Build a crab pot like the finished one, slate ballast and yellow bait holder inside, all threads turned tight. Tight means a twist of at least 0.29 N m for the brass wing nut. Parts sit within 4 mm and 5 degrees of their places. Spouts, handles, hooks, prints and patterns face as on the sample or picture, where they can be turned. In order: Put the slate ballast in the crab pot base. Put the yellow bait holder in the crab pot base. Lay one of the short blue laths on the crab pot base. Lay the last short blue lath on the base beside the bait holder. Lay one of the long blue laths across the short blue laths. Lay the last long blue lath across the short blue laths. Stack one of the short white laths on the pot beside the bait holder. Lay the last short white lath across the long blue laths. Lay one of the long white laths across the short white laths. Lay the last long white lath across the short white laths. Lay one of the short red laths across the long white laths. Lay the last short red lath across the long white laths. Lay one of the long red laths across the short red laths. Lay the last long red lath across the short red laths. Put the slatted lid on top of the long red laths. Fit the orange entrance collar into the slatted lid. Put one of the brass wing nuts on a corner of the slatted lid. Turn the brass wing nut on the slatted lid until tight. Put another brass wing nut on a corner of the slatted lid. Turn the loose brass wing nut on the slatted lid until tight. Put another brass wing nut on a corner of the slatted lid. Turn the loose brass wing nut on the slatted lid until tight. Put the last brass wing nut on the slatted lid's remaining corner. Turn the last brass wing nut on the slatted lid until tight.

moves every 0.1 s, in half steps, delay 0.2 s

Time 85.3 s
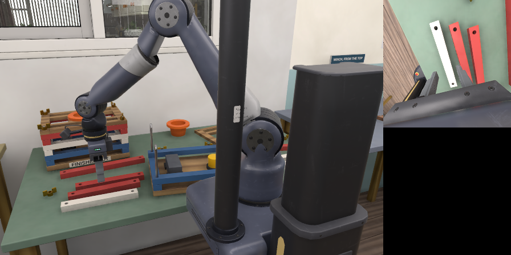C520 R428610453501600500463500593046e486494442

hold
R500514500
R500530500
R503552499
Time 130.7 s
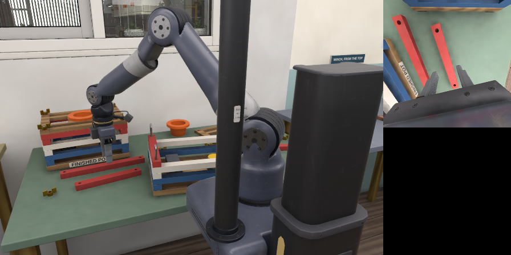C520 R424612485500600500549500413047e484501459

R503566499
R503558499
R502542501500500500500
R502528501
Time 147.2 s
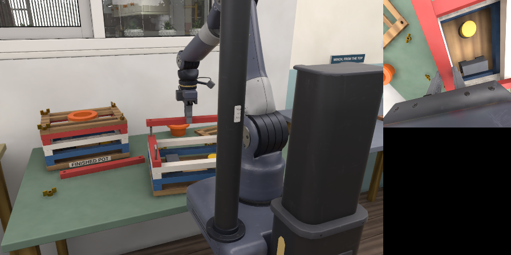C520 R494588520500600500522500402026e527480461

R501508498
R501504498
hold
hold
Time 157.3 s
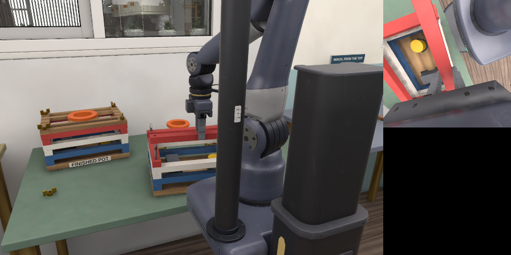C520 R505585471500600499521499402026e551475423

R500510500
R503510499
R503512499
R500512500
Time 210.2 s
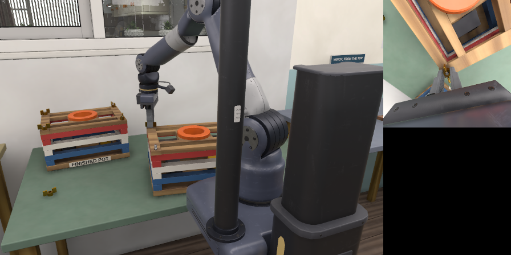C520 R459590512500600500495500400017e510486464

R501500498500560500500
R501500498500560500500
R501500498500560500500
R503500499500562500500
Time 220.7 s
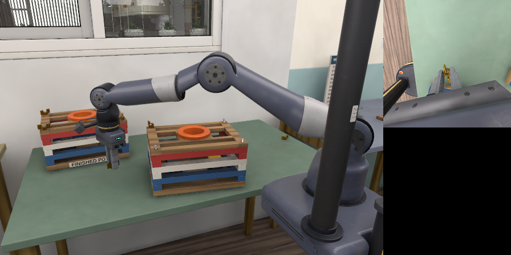C520 R435607463501600501433500574017e518528448

B496489500
hold
hold
hold
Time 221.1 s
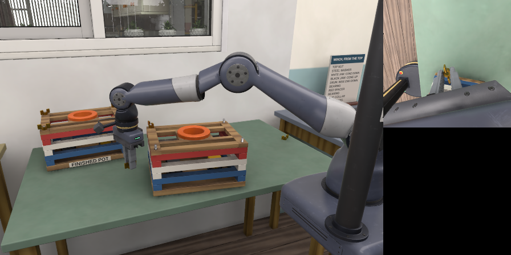C520 R449607463501600501433500574017e529529448

hold
hold
hold
R503480499500498500500
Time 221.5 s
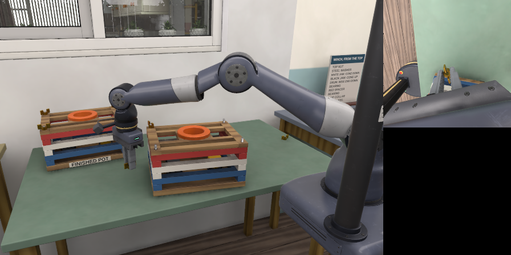C520 R449607463501600501433500574017e529528448

R505458498501492498500
R514436499500470500500
R525430500500448500500
R533432502500432500500
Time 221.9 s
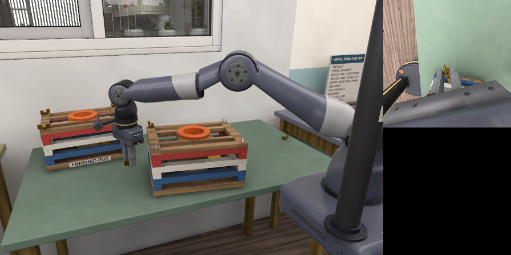C520 R449604463501600501432500574017e530527448

R534446500498426499500
R535456498498424499500
R535462498500424500500
R535464498500424500500
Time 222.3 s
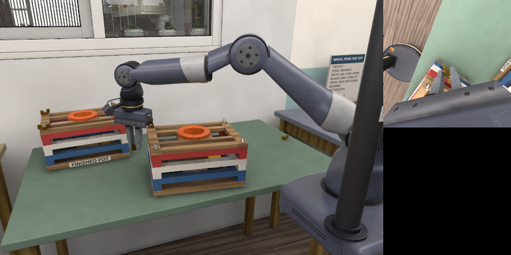C520 R454591463501600501409500541017e536515448

R534466500500422500500
R534470500498422499500
R535472498498422499500
R532478499500428500500
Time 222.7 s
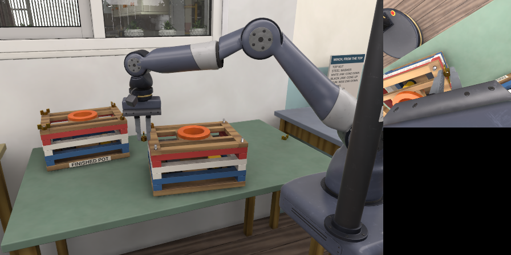C520 R462582463500600501403500478017e543506447

R530486500500436500500
R521500500500454500500
R513510500500472500500
R507506499500488500500
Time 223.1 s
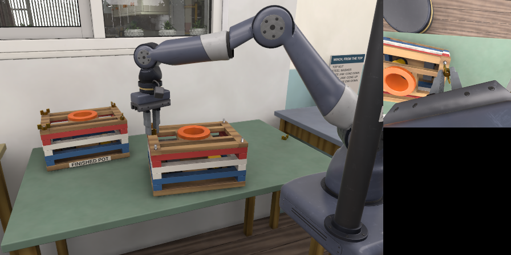C520 R468578463500600500425500434017e549500447

hold
R503498499500500500500
hold
hold
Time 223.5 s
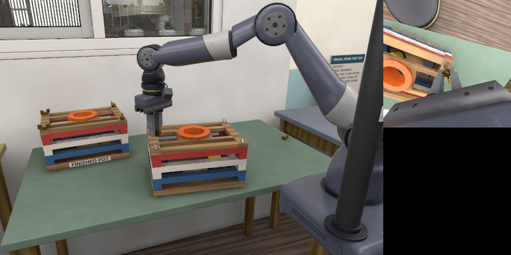C520 R470579463500600500438500422017e550499446

R503504499
R501508498
R501508498
R503508499502500501500
R503510499
R503510499
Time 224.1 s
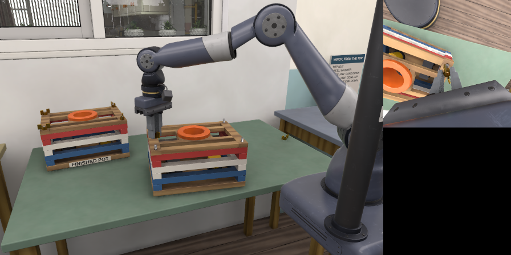C520 R470581463500600500438500422017e549499446

R503508499
R503508499
R502508501
R502510501
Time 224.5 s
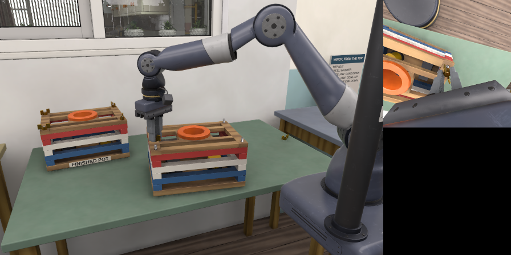C520 R470583463500600501438500422017e549499446

R503510499
R503510499
R503510499
R502510501
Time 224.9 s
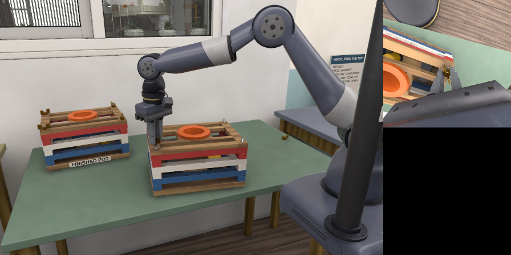C520 R470585463500600501438500422017e549500446

R503510499
R503508499
hold
hold
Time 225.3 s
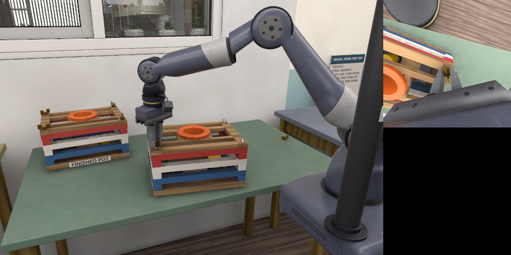C520 R470588463500600501438500422017e548501447

R503500499500524500500
R503500499500548500500
R503500499500570500500
R503500499500584500500
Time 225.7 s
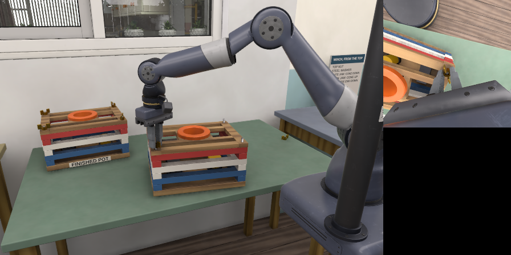C520 R470588463500600501433500426017e548501447

R503500499500584500500
R503500499500574500529
R503500499500544500500
hold
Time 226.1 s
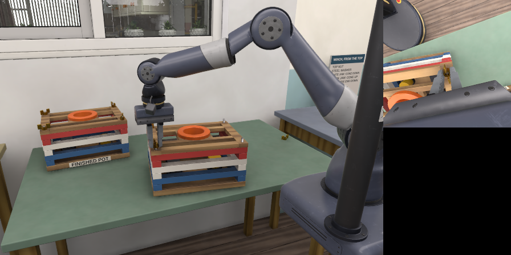C520 R470588463500600501403500475017e548501447

hold
hold
hold
hold
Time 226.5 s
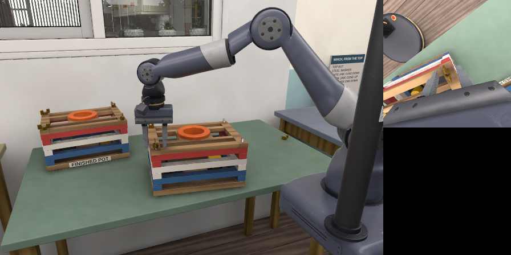C520 R470589463501600501400501494046e547501447

hold
R509498525500490500500
R520498547498480499500
R536498544497478501500
R546498524499476502500
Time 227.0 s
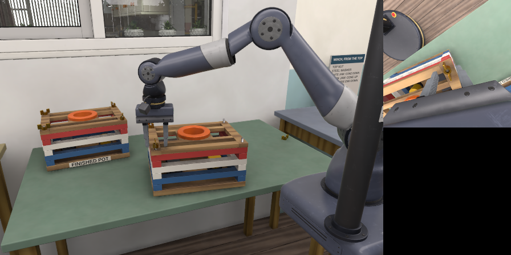C520 R471589466501600501401501489046e548501447

R546498499500476500500
R542498481500476500500
R530498464500476500500
R518498458500476500500
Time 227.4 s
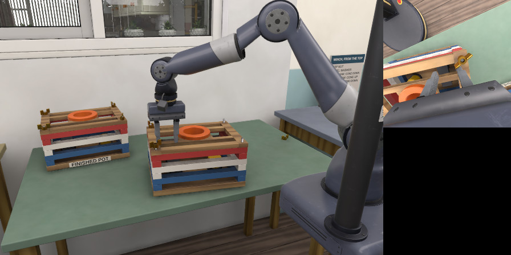C520 R478589471500600500404500473046e553497450

R496500457500476500500
R472500467500476500500
R455500483500476500500
R452498501500476500500
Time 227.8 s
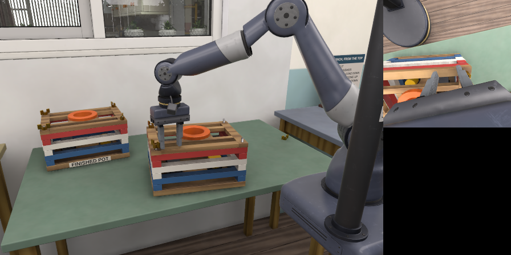C520 R481589462500600500411500455046e556494446

R456498524500476500500
R465500540500476500500
R480500550499476502500
R499498554499476502500
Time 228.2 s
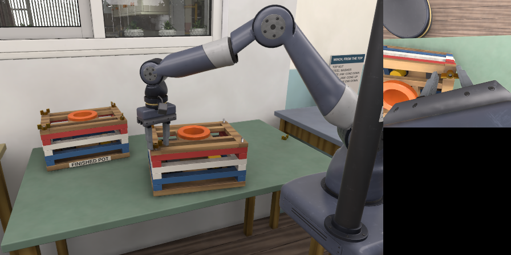C520 R471589464501600500421501439046e549500446

R523498546500476500500
R539498534502476501500
R543498509502478501500
R542498486500478500500
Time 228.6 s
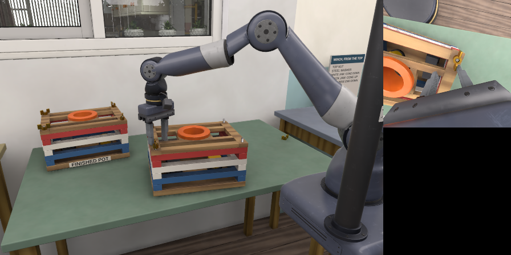C520 R472589473500600499433500426046e547503452

R535498469500476500500
R526498460500476500500
R502498454500476500500
R477500458500476500500
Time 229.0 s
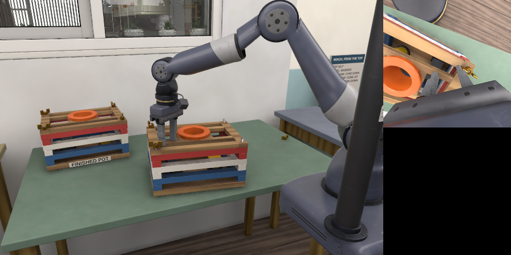C520 R479589472500600500445500416046e553497450

R457500475498476499500
R448500495498476499500
R448500513500476500500
R453498525501476503500
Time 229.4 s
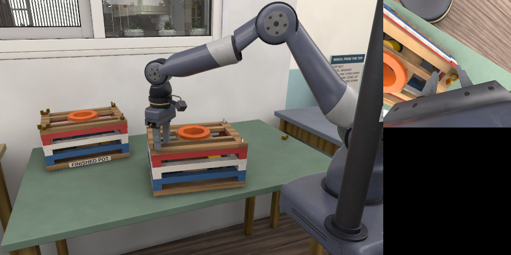C520 R474589464501600499463500407046e551498447

R469498540499476502500
R492498550500476500500
R515500544500478500500
R533500531502478501500
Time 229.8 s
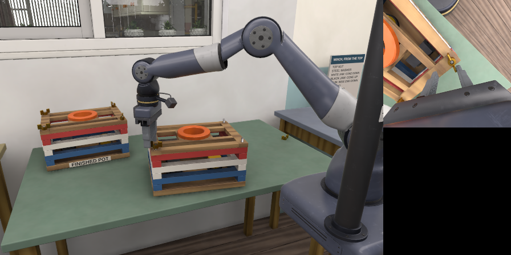C520 R465589468500600499479499402046e544506450

R544498515502476501500
R546498499500476500500
R538498479500476500500
R525498461500476500500
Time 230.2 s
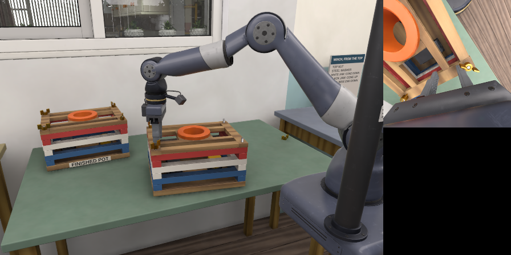C520 R470589475500600500496500400046e547504453

R504498450500476500500
R482498452500476500500
R463498462500476500500
R452498479498476499500
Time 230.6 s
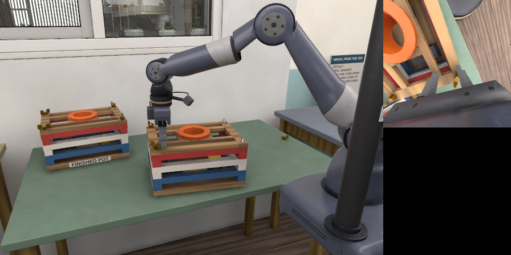C520 R475589468500600500516500401046e550499449

R447500497497476501500
R450500514499476502500
R464500533499476502500
R483498545500476500500
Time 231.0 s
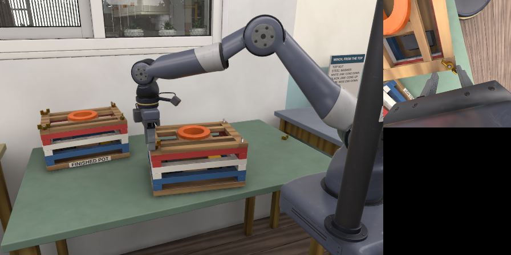C520 R464589464500600499534499406046e544505448

R509498543502478501500
R529498531501478503500
R543498521499476502500
R546498511500476500500
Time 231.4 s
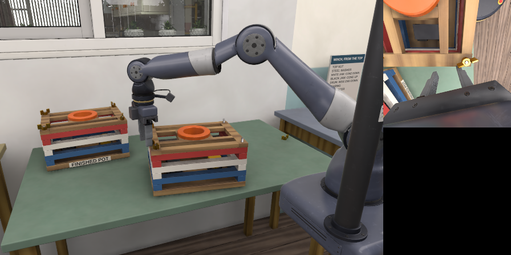C520 R462589472500600499550499413046e540511452

R542498486500476500500
R532500461500476500500
R511498449501476498500
R489498449501476498500
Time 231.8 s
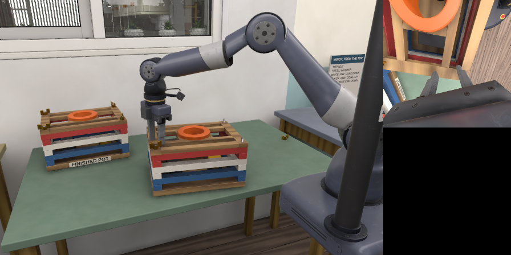C520 R470589472499600499565499424046e546504452

R469498452500476500500
R463500460497476501500
R456500481497476501500
R453498507500476500500
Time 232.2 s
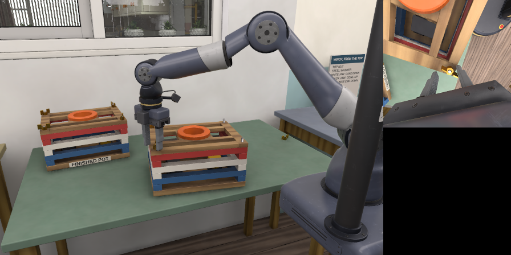C520 R467589462500600499578499437046e546503447

R463498528502476501500
R481500540501478503500
R502500544499478502500
R517498541500476500500
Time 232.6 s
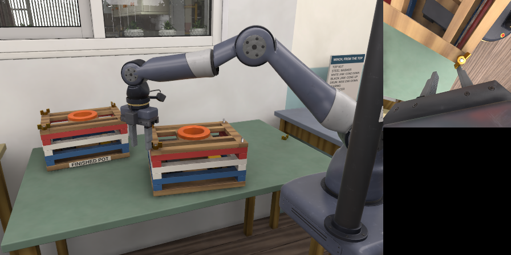C520 R459589463501600499587499450046e539511448

R535498528500476500500
R547498509500476500500
R548498487500476500500
R540498467500476500500
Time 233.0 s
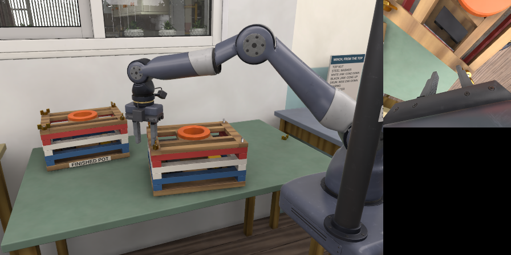C520 R461590471501600498594499466046e540511452

R521498452500476500500
R501498446500476500500
R484498449500476500500
R479498459500478500500
